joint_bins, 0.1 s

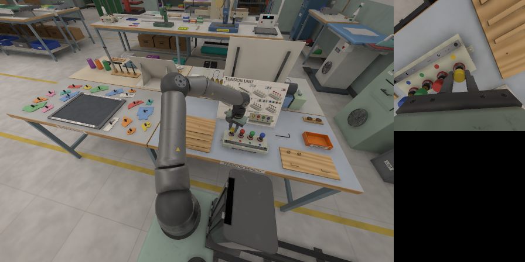R joints 68 57 -61 97 57 62 146, -130 -516 93, 0 0 -100, 91 -41 0, 27. Torso joints 508. Base. Camera -48 75 735, 16 -62 -77, -97 -25 0

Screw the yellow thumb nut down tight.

128 128 128 128 128 128 128 95 128 128 128 128
